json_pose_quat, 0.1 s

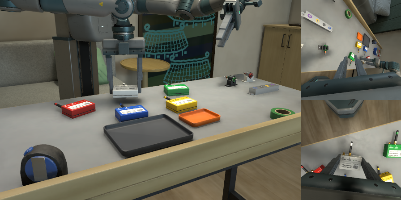R 539 -499 837, 0 1 -100, 85 53 1, 79. L 763 -179 974, -10 -75 -66, -7 -65 75, 28. Camera 992 -1201 1095, -43 84 -34, 89 46 0
{"right": {"position": [0.539, -0.499, 0.837], "rotation": [0.000, -0.487, -0.874, -0.004], "gripper": 0.079}, "left": {"position": [0.763, -0.179, 0.974], "rotation": [0.414, 0.909, -0.051, -0.030], "gripper": 0.028}}

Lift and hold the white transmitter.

{"right": {"position": [0.564, -0.470, 0.877], "rotation": [0.029, -0.520, -0.853, -0.034], "gripper": 0.065}, "left": {"position": [0.763, -0.178, 0.974]}}
